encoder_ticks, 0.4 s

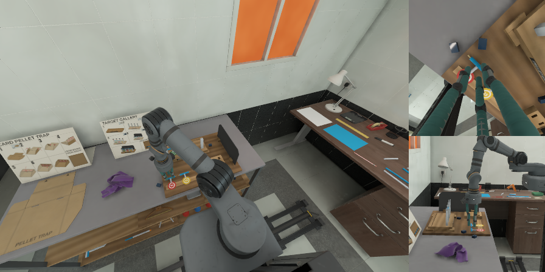R joints -12 -21 59 110 -3 13 118, 504 218 63, 0 0 -100, 100 1 0, 30. Torso joints 886. Base. Camera 15 143 920, 64 -23 -73, -34 -94 0
1915,1811,2722,3295,2015,2196,3393,30,886,0,0,2048

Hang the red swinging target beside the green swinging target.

1914,1814,2763,3272,2021,2174,3395,30,886,0,0,2048
